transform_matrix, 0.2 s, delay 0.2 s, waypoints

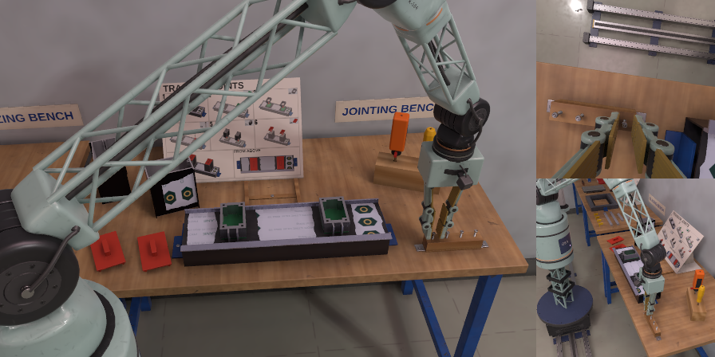R 870 -283 70, 0 0 -100, -68 73 0, 22. Base. Camera -130 -600 993, 60 52 -61, 64 -77 -3
matrix: -0.731 -0.682 -0.004 0.870 -0.682 0.731 -0.001 -0.283 0.003 0.002 -1.000 0.070; gripper: 0.022
base: 0.000 0.000 0.000

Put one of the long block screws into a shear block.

matrix: -0.732 -0.681 0.000 0.870 -0.681 0.732 0.005 -0.283 -0.004 0.004 -1.000 0.070; gripper: 0.000
